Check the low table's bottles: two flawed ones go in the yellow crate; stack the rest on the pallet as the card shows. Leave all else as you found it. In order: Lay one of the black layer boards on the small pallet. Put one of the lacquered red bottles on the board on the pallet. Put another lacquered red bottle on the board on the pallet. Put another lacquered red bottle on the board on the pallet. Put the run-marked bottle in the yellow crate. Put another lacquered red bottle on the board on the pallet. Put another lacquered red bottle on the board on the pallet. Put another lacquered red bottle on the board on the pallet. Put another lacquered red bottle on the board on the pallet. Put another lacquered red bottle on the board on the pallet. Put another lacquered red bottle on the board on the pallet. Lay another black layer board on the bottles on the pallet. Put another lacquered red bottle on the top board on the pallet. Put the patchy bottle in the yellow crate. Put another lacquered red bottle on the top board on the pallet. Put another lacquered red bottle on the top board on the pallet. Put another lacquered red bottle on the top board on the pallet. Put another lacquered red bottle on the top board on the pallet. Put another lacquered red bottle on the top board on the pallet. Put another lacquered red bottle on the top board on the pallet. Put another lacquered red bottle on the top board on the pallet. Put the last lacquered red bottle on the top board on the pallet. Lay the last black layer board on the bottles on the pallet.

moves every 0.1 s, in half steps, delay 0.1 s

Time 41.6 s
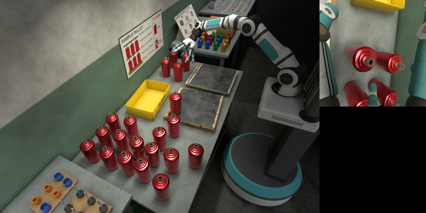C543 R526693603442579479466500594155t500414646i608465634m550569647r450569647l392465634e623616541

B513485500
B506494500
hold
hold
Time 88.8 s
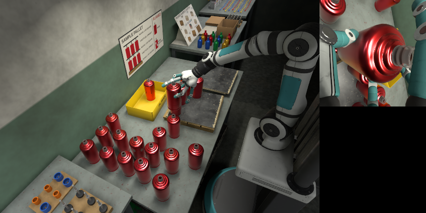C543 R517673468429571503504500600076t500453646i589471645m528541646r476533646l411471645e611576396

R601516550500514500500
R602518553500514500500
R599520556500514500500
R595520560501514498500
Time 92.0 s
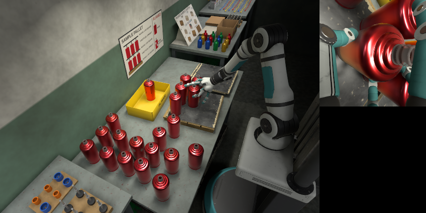C543 R545716513434571523533500594080t500450647i589471645m529542647r475535647l411471646e603590438

R505454496500502500500m501500500r500501500
R519440488500508500500t500497500m504503500r498503500
R533438478500514500500t500493500i512496494m505506500r492509499l488496493
R541444465500518500500t500489500i516495491m506508499r490513499l482494489
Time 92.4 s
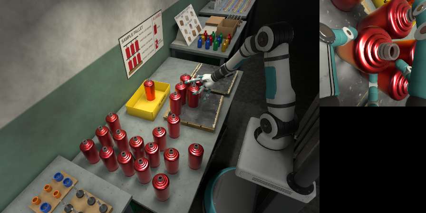C543 R548705512435571526537500593084t500448646i589471645m531543647r474537647l411471645e606584427

R539452454499518497500t500488500i519494488m507509499r490513499l481494488
R509454442498502496500t500489501i513496490m507510500r491511500l486495490
R473456435498484496500t500489500m507510500r492510500l492497493
R450460433498472496500t500489500i505498495m507510500r493510500
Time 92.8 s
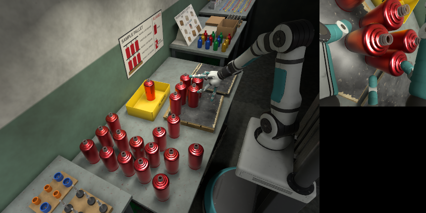C543 R551694499437572528541500591118t500432647i609464632m540555647r462553647l390464632e610578411

R441466429498468496500t500489500i503499497m507509500r493510500l497499497
R435472428499466494500t500489500m507509500r493509500
R429480429499466494500t500489500m507509500r493509500
R425492431498468496500t500491500i501500499m505507500r494508500
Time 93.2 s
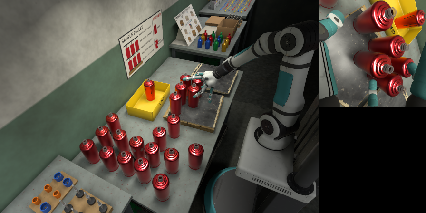C543 R539688485435575514521499598143t500420647i612463630m548565647r454563647l389464631e610577404

R424504433498470496500t500496500
R422512436498470496500m500501500r499502500
R421514438499470497500t500501500m499499500
R424514437499472497500
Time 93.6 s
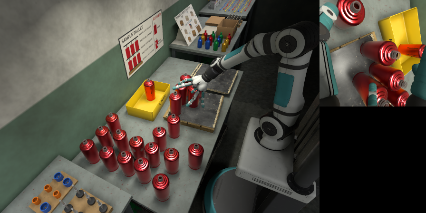C543 R522690470437577499498500600157t500414647i613463629m551570647r450569647l389464631e605577406

R426512441499474497500
R441512451499478497500
R458508466500484500500
R480502483
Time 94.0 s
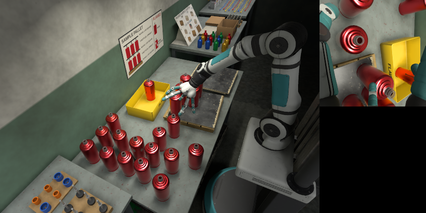C543 R508693458440579488481500598155t500414647i613463629m550569647r450569647l389464631e599579408

R496498495
R503498499500500500500
hold
hold
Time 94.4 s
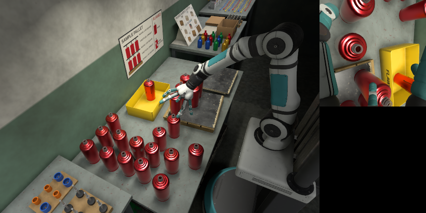C543 R506693457440579487479500598155t500414647i613463629m550569647r450569647l389464631e598579408

hold
hold
R504498500
hold
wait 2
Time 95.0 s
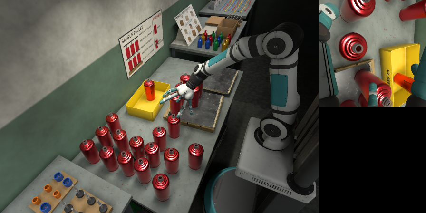C543 R506693457440579487479500598155t500414647i613463629m550569647r450569647l389464631e598579408

R502528501t500503500m498497500r501498500
R503560499t500507500m496494500r504495500
R503586499t500510500m494492500r505493500
R501598498t500510500m494492500r506491500
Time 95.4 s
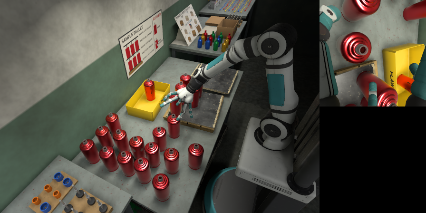C543 R506705457440579487479500598142t500421647i613463629m546564647r453564647l389464631e593582414

R501596498499500502500t500508500m494491500r506491500
R503584499t500506500m494491500r506491500
R504566500t500505500m493491500r506492500
R503548499t500505500m493491500r506491500
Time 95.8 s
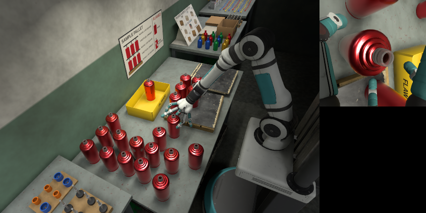C543 R506723457440579486478501598119t500430647i613463629m539553647r460554647l389464630e583589425

R503526499t500506500m493491500r506491500
Rt500508500m493490500r507491500
R503500499t500508500m493490500r507491500
Rt500509500m493490500r507491500
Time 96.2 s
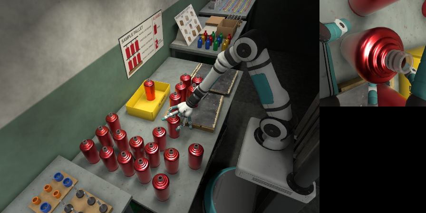C543 R506727457440579486479500598096t500439647i613463629m531543647r468544647l389464630e581591427

R500500500t500508500m493490500r507491500
Rt500508500m501501500r507490500
R501502498t500509500r504495500
Rt500510500r501499500
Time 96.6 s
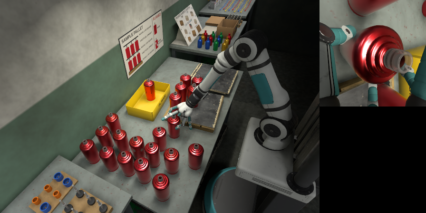C543 R506728457440579486479500598081t500449647i613463629m530541647r475536648l389464630e581591427

Rt500501500m498498500r502497499l499500499
Rt500511497i497501503m491487497r509486495l501500500
Rt500524492i496501504m484477493r516476490l503501503
R503498499t500534486i494502505m481473488r520471485l505502504
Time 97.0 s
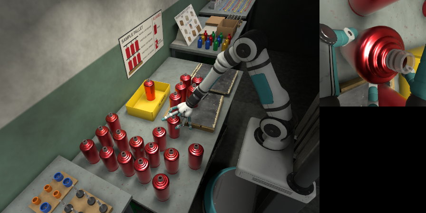C543 R506728457440579486479500598077t500451647i611464631m528538647r476535647l392465633e580591427

R503494499i494502505m482475489l505502504
R504474500t500535486i494502505m481475489r519472486l506502504
R511448502500502500500i494502505m482474489l506502504
R532430502500506500500i494502504m483474489l506502504
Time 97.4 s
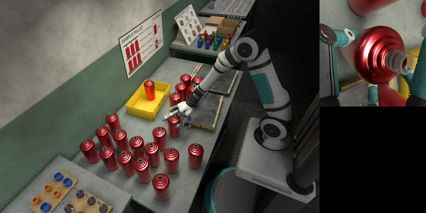C543 R507723457440579487479500598075t500451646i604466636m526538646r476534647l398467638e584589424

R556424502500512500500i494502504l507502504
R573426508500518500500i494502504r519471485l507502504
R581436514500522500500i493502504l507502504
R587456527500528500500i493502504l506502503
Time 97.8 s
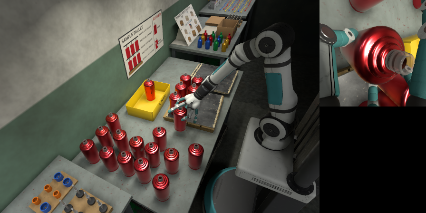C543 R521708459439579495491500600075t500451646i597468641m526538646r476534647l406469643e599580412

R586474540500532500500
R568490557500534500500i496502502l503501502
R546500569500536500500
R521510582500536500500i497501501
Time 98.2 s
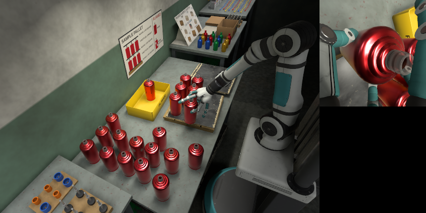C543 R535705470439579510516500599075t500451646i591471644m526538646r475534647l410471645e606578408

R503518585500534500500
R494528569500522500500m484473489r518471485l500500499
R492534547500510500500
R494532525
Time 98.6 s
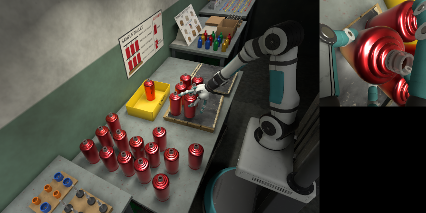C543 R535712486442579520533501595075t500451646i589471645m526538646r475534647l411471645e601581419

R498526511l501500500
R501512503
hold
hold
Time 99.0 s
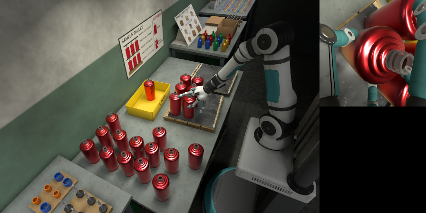C543 R534715487442579520533500594075t500451646i589471645m526538646r475534647l411471645e599583422

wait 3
Rt500518495m492486496r509484495
R501496498t500500499m500499500r500499500
R501494498t500499500m500501500r500501500
R501488498m500501500r500501500
R503472499t500501500m501501500r500501500
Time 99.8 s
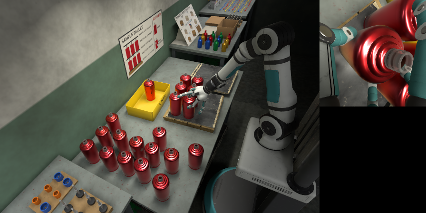C543 R534714487442579520533500594080t500448646i589471645m526540647r474535647l411471645e599583422

R507454497t500501500i502500499r499501500l498500499
R520442491t500497500i503499499m504504500r497504500l497499499
R535436482t500492500i512496494m506506500r493510500l489496494
R553440469500496500500t500489500i513496492m508508500r491512500l487496492
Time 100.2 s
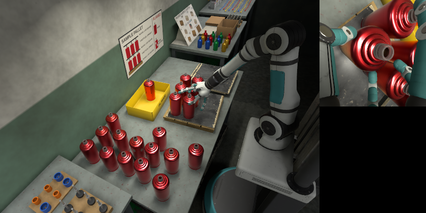C543 R538703485441579520533500594087t500445646i594470643m529543647r471539647l408470643e605579411

R560448458500492500500t500489500i515495490m508509500r491512500l484495490
R535456444500486500500t500489500i511496491m507509500r492511499l486496490
R499462435498478499500t500489500i510497492m507509500r493510499l490497492
R464470430498470496500t500489500i506498495m507509500r493510500l494498495
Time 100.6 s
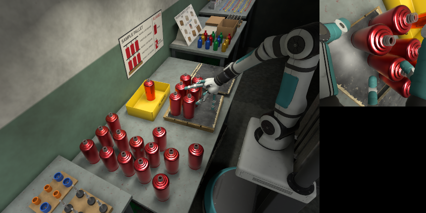C543 R544692472440579513520500598121t500429647i610464632m539554647r460554647l390464631e613576396

R444474429498466496500t500489500m507510500r493510500
R431478430499464497500t500489500m507510500r493510500
R424482433500462500500t500490500m507510499r493509499
R419490437498462503500t500490500m507509500r494509500
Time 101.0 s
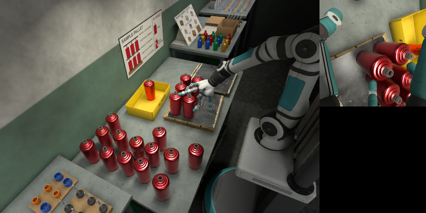C543 R530688458440580499497499600146t500417647i613464629m547565647r453565647l387463629e614575393

R415494444498464506500t500494500
R411500450497464508500t500498500m502503500r498503500
R409504454496464510500t500502500
R405506459496466510500t500502500
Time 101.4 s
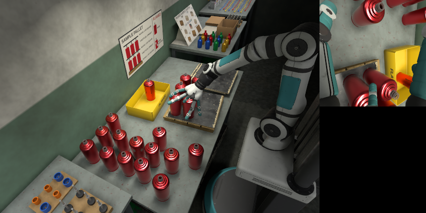C543 R511688446439577481471500596158t500412647i612464630m551571647r449570647l387463629e605577401

R405506459495466511500
R405508459495466511500
R410508462495468511500
R427506470495474508500i500500499
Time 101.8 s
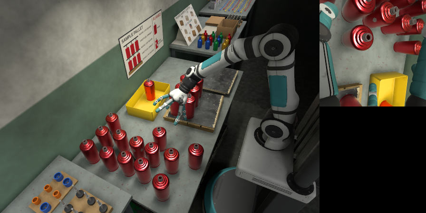C543 R489690436442572463446500584158t500413647i612464630m551571647r449570647l387463629e591581410

R447504478496480507500
R474500488
Ri504499496
R502498501i504499496
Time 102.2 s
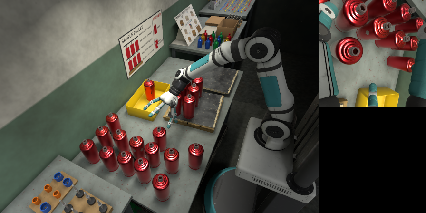C543 R484690433443571458441500581158t500413647i609465633m551571647r449570647l387463629e585584412

hold
hold
hold
R502522501500498500500t500503500i503499497m498497500r502497500
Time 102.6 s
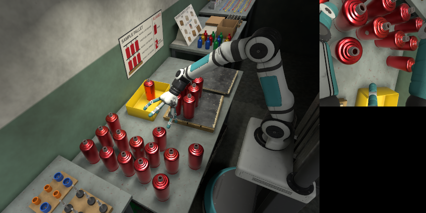C543 R484690433443570458441500581158t500413647i610465632m551571647r449570647l387463629e585584412

R502548501t500507500m496495500r504494500
R502572501t500510500m495492500r506492500
R502584501t500510500m494492500r506491500
R502588501t500508500m494491500r506491500
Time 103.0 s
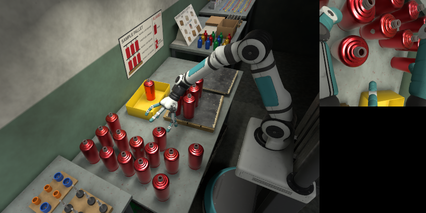C543 R483707433443571457440500580135t500425647i610465632m545561647r456561647l387463629e578589418

R502586501t500506500m494491500r506491500
R502578501t500505500m494491500r507491500
R503566499t500505500m494491500r507491500
R504552500t500506500m493491500r507491500
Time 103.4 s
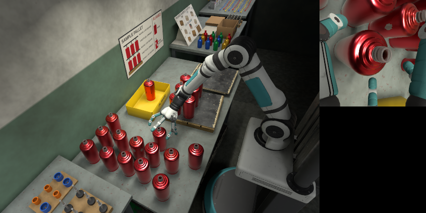C543 R483722434443571457440500580116t500431647i610465632m538552647r462551647l387463629e569597424

R503538499t500508500m493491500r507491500
R502520501t500508500m493491500r507490500
R502506501t500509500m493491500r507490500
Rt500508500m493491500r507490500
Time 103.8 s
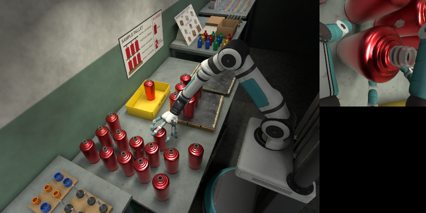C543 R483728434443570457440500580092t500440647i610465632m530542647r470541647l387463629e566600426

R503500499t500508500m498497500r507491500
R503502499t500509500m501501500r503496500
Rt500510500r501500500
R503500499t500511500r499500500
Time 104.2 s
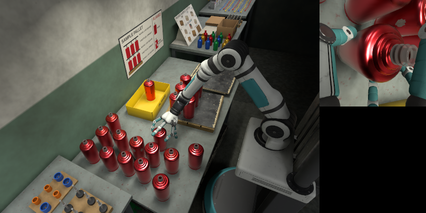C543 R483728434443571458440500580081t500450647i610465632m530542647r475536647l387463629e566600427

Rt500511497i502499498m491488497r507488496l501500501
Rt500522492i499500501m484477492r514478491l504501503
Rt500532486i496501503m479470487r520471485l507502506
R503494499i494502505m480472489r519473487
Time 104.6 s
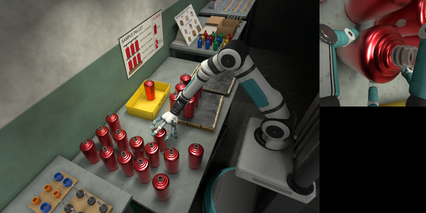C543 R483728434443571458440500580076t500451646i608465633m528539646r477534646l391464633e566600427

R507472497i493502505m481474489l506502505
R512444496i494502505l506502505
R532424487500504500500i494502504l506502505
R553418479500506500500i494502504l506502504
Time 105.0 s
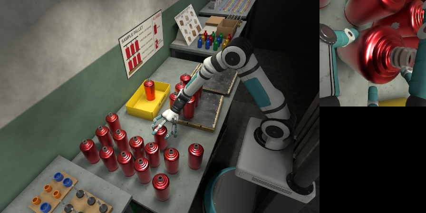C543 R487719432443571458441500581076t500452646i601467639m527539646r476534646l397466638e572593422

R576428484499506502500i497501502l503501502
R592446501499508502500i496501502
R598468524500510500500l503501502
R600486544498510499500
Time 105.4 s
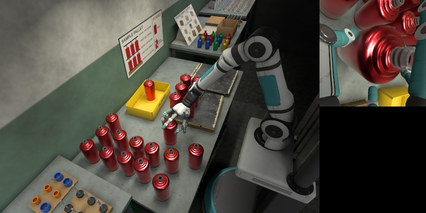C543 R505708432440571463447499585076t500452646i596469642m527539646r476534646l401468641e589583414

R601496554498510499500i497501502
R601498554500510500500i496501502m483473489
R602498553500512500500
R601498554500512500500
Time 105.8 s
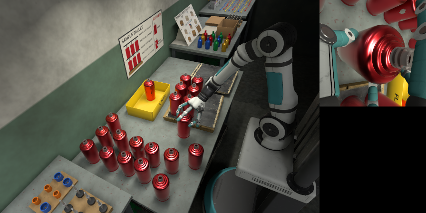C543 R526707444437570467454500589076t500452646i592470644m527539646r476534646l404469642e599581415

R598498558500512500500
R597498559498512499500i499501500
R594498565498512499500
R590498571500514500500
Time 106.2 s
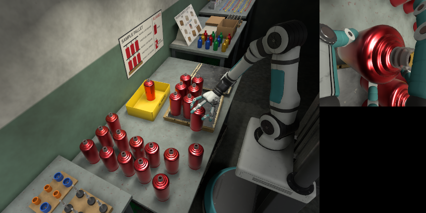C543 R547707457434570473462500593076t500452646i590471645m527539646r476534646l404469642e606580418

R583498579501514498500
R577498584501516498500
R568500591500518500500
R560500595500518500500i499500500r520475486
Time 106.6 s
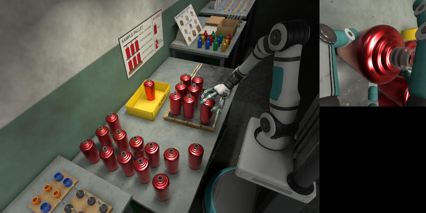C543 R563707475431570481473500596076t500452646i590471645m527539646r476534646l404469642e612583425

R552500602500518500500
R543500603500518500500
R537500606501518498500
R531498608501520498500
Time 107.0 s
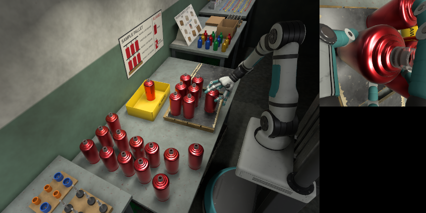C543 R573708501430571491488500599076t500452646i589471645m528539646r477534646l404469642e616588436

R530498606500520500500
R528498605502520501500
R527498600502518501500
R522500588502516501500
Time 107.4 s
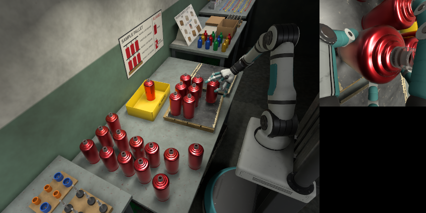C543 R578708521429571500500501600076t500452646i589471645m528539646r477534646l404469642e619595446

R506514561500512500500
R493528533501508498500
R488534511
R492528502
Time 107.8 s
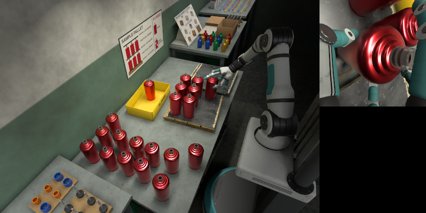C543 R578714530430571504506501600076t500452646i589471645m528539646r477534646l404469642e619601453

R498514499502500501500
hold
R502498497
hold
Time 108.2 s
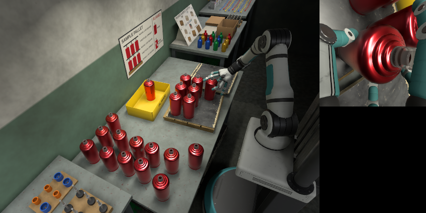C543 R578716531429571504506500600076t500451646i589471645m528539646r477534646l404469642e619602454

R499500497t500525491m486480493r514480491
R499498497t500509498m495493499r505493498
R501496498t500499500m499500500r499500500
R501494498m500501500r499501500
R501488498
R500470496t500501500r500501500
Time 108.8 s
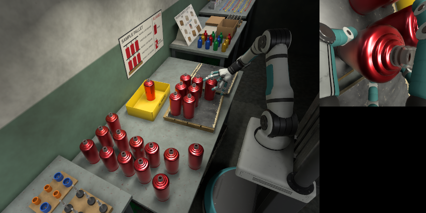C543 R578715531430571504506500600081t500449646i589471645m529541647r476535646l404469642e618602453

R499448497t500498500i503499499m502501500r498503500l498499499
R498428499500498500500t500494500i510497495m504504500r494508500l493498495
R497416501500494500500t500490500i513496493m506507500r490513500l492498494
R494402501500488500500t500489500i513496492m507509500r490513500
